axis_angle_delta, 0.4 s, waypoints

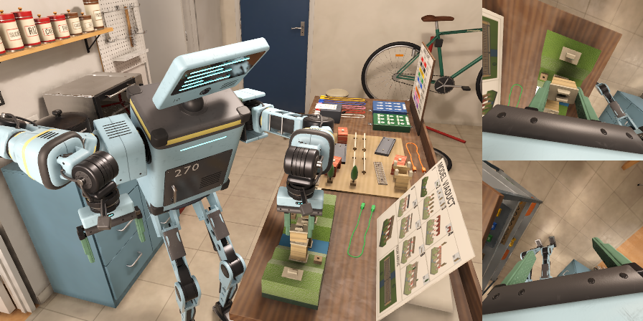R 411 -369 216, 0 0 -100, 0 -100 0, 110. L 585 52 174, 0 0 -100, -72 -70 0, 46. Base. Camera 1127 -441 788, -75 45 -48, 54 84 -5

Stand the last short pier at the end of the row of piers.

right position: 0.0 0.0 0.0; rotation: 0.98 -0.19 0.08 0.1
left position: 3.3 -5.3 -3.5; rotation: -0.01 -0.10 -0.99 6.3; gripper: 3.6
base: 0.0 0.0 0.0
